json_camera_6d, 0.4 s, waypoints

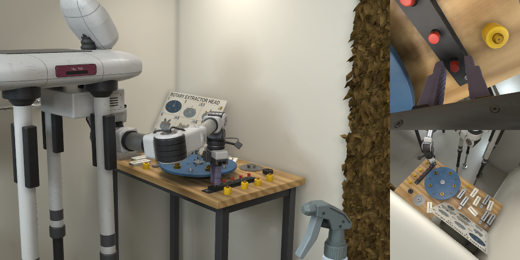R 75 186 1918, -1 98 19, 37 18 -91, 26. Base. Camera 595, 1 -98 -20
{"arm": {"position": [0.075, 0.186, 1.918], "rotation": [0.930, -0.064, 0.361, 0.367, 0.183, -0.912], "gripper": 0.026}, "base": [0.000, 0.000, 0.000]}

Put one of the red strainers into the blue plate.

{"arm": {"position": [0.075, 0.185, 1.918], "rotation": [0.930, -0.065, 0.361, 0.367, 0.183, -0.912], "gripper": 0.000}, "base": [-0.001, 0.000, 0.000]}
